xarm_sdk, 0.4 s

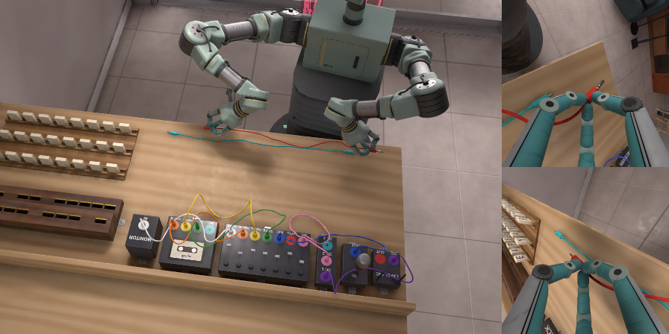R 421 -380 69, 12 -62 -78, 2 78 -62, 4, tips 0 -16 147, 6 -1 143, -9 1 144. L 350 164 73, -9 55 -83, -28 78 55, 8, tips 0 19 146, 9 -1 143, -9 -2 143. Base. Camera 1333 17 1511, -48 -13 -87, -29 96 1
right.set_servo_cartesian([421.1, -379.9, 68.8, -141.5, 6.1, -177.0])
right.set_gripper_position(25)
right.move_thumb(0.0, -15.6, 146.5)
right.move_index(5.5, -0.9, 142.8)
right.move_middle(-9.0, 1.1, 143.6)
left.set_servo_cartesian([349.6, 164.3, 72.7, 146.3, 5.2, -163.5])
left.set_gripper_position(50)
left.move_thumb(0.0, 18.7, 145.9)
left.move_index(8.6, -1.3, 143.3)
left.move_middle(-9.0, -1.5, 143.3)
base.move(0.0, 0.0, 0.0)

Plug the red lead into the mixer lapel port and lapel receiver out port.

right.set_servo_cartesian([495.3, -325.6, 125.7, -161.6, 14.2, -195.3])
right.set_gripper_position(0)
right.move_thumb(0.0, -15.5, 146.5)
right.move_index(-5.5, -3.6, 136.7)
right.move_middle(2.3, 0.1, 138.0)
left.set_servo_cartesian([466.9, 100.9, 124.9, 173.4, 9.9, -147.8])
left.set_gripper_position(0)
left.move_thumb(0.0, 17.6, 145.5)
left.move_index(-2.3, -0.3, 137.6)
left.move_middle(2.8, 1.0, 137.2)
base.move(0.0, 0.1, 0.0)
